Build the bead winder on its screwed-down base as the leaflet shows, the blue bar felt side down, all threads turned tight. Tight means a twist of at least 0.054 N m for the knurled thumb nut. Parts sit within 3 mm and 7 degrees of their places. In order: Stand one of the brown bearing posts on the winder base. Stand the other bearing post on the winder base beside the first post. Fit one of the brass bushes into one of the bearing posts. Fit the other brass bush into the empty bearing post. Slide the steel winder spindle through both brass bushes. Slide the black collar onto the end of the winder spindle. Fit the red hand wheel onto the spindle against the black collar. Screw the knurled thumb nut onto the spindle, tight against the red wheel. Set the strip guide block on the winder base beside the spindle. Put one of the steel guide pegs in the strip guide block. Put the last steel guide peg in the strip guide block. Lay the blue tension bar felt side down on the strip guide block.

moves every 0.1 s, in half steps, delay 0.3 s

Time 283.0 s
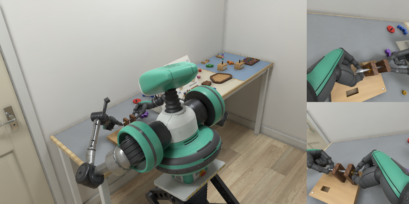C530 R461726599442559444432502573003t515534624i516560625m506543575r490540566l478539559e581718572 L439724579572562531562463431003t516466624i516441625m507455563r490457556l478458551e418714466

L510498509
L506498506
L505498504t501485496i502516494
hold
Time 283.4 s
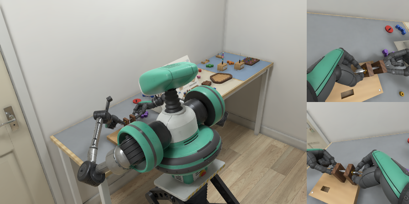C530 R461726599442559444432502573003t515534624i516560625m506543575r490540566l478539559e581718572 L442724582572562531562463431003t516466624i516441625m507455563r490457556l478458551e419714469

L504500501
L502500501
hold
hold
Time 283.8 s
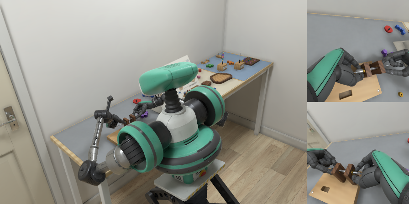C530 R461726599442559444432502573003t515534624i516560625m506543575r490540566l478539559e581718572 L442724583572562531562463431003t515466624i516441625m507455563r490457556l478458551e419714470

R513484513t499494500i499506500
R527468526t499492500i499507500
R537442533t500493500
R542426533503500499500t500498500i499502500
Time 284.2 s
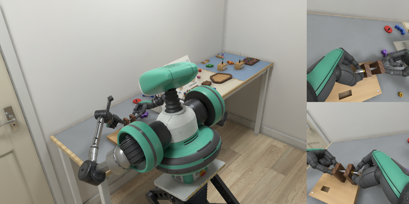C530 R461726599442559444432502573003t515534624i516560625m506543575r490540566l478539559e581718572 L443724583572562531562463431003t515466625i516441625m507455563r490457556l478458551e420714470

R562424529511502493500t501496500i500505500
R583440523520504485500
R597454517527506482500t500497500
R603464515530508478500
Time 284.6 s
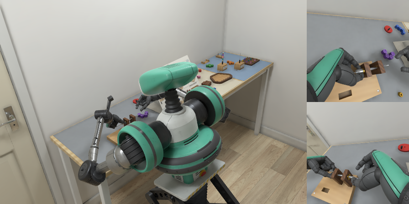C530 R469714606442560445432501573013t515527624i515566625m506543575r490540566l478539559e584714574 L443724583572562531562463431003t515466625i516441625m507455563r490457556l478458551e420714470

R603472515531508476500
R601478518531508475500
R598484523530508474500
R594488529528508471500
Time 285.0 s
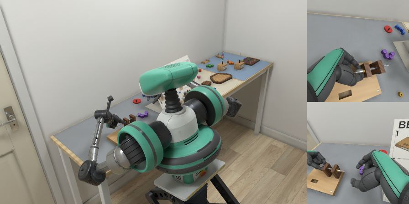C530 R490705610448576461436495577019t515523624i515571625m506543574r490540566l478539559e598703573 L443724583572562531562463431003t515467625i516441625m507455563r490457556l478458551e420714470

R591494532526508471500
R587498535526508471500
R584502538527506469500
R582506539525506468500
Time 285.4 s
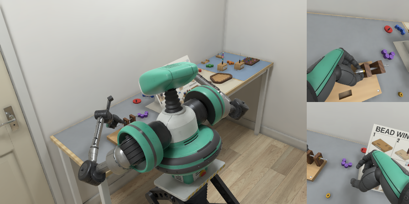C530 R510702616462591482439490579019t515523624i515571625m506543574r490540566l478539559e605703566 L443724583572562531562463431003t515467625i516441625m507455563r490457556l478458551e420714470

R581510543523508468500
R577514546523508468500
R573516547522508465500
R570518548522508465500
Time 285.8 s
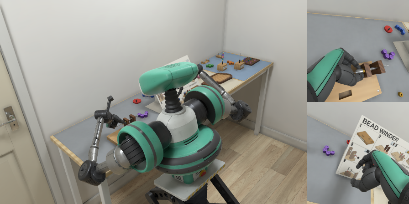C530 R527703624481598500440489579019t515523624i515571625m506543574r490540566l478539559e607704561 L443724583572562531562463431003t515467625i516441625m507455563r490457556l478458551e420714470

R565522551520508464500
R562528554519508466500e515482494
R559532557518508466500
R558536561518508464500
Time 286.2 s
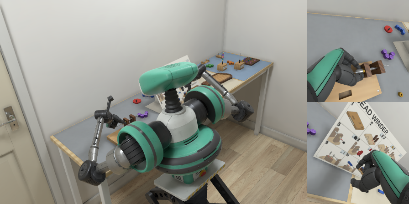C530 R543706635505599516442490581019t515523624i515571625m506543574r490540566l478539559e610703559 L443724583572562531562463431003t515467625i516441625m507455563r490457556l478458551e420714470

R552540565516508463500
R550546567516508465500
R547548568514508465500
R543548567513508466500
